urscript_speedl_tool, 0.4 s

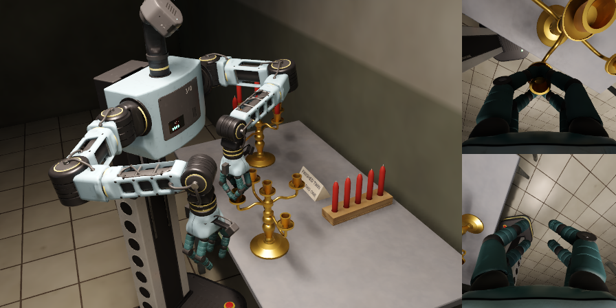R -101 740 833, 0 100 0, -63 0 -78, 28, tips 19 -22 131, 19 22 131, -19 22 131, -19 -23 131. L -40 823 1202, 0 100 1, 77 0 -64, 0, tips 20 5 130, 19 -6 130, -19 -5 129, -19 7 130. Base. Camera 1828, -3 50 87, 100 7 0

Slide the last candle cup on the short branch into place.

speedl(in_tool([-0.001, 0.000, 0.000, 0.00, 0.00, 0.00]), a=5) # right
rq_move(191) # right
set_thumb([0.000, 0.000, 0.000]) # right
set_index([0.000, 0.000, 0.000]) # right
set_middle([0.000, 0.000, 0.000]) # right
set_ring([0.000, 0.000, 0.000]) # right
speedl(in_tool([0.008, -0.012, -0.002, 0.00, 0.00, 0.11]), a=5) # left
rq_move(255) # left
set_thumb([0.000, 0.000, 0.000]) # left
set_index([0.000, 0.000, 0.000]) # left
set_middle([0.000, 0.000, 0.000]) # left
set_ring([0.000, -0.002, 0.003]) # left
set_base([0.000, 0.000, 0.000])
